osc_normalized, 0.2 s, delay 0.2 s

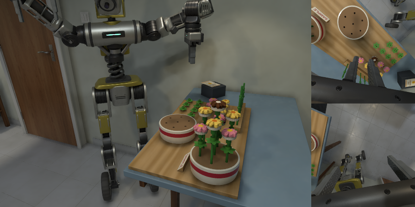R 401 -269 551, 0 0 -100, 0 -100 0, 110. L 427 320 349, 0 0 -100, -99 13 0, 22. Base. Camera 1354 -16 572, -90 16 -40, 19 98 -4

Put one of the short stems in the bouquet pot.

[0.000, 0.000, 0.000, 0.000, 0.000, 0.000, -1.00, 0.016, 0.135, -0.066, -0.004, 0.000, 0.226, 0.60, 0.000, 0.000, 0.000]
